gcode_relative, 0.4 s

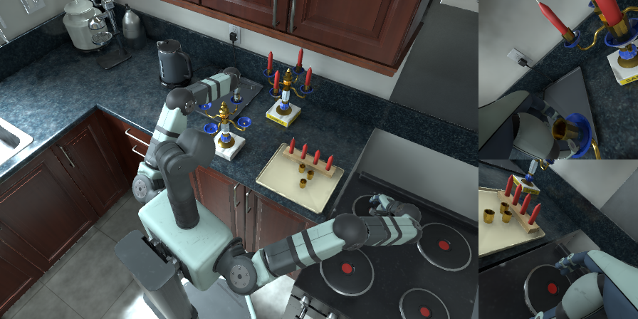R 580 -365 150, -12 23 -97, 90 44 0, 74, tips 12 -4 104, 20 83 105, 5 83 105, -8 34 55. L 634 349 243, -1 1 -100, -77 -63 0, 16, tips 14 -18 105, 13 -57 105, 5 -37 59, -8 -35 52. Base. Camera -175 -429 1212, 45 43 -78, 68 -74 -1

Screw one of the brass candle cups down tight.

T1 G91 G1 X0.0 Y0.0 Z0.0 A0.0 B0.0 C0.0 S74.4
T2 G91 G1 X0.0 Y0.0 Z0.0 A0.0 B0.0 C0.0 S0.0
T2 M100 (thumb) -4.4 -7.5 -1.7
T2 M100 (index) 3.1 7.6 -2.2
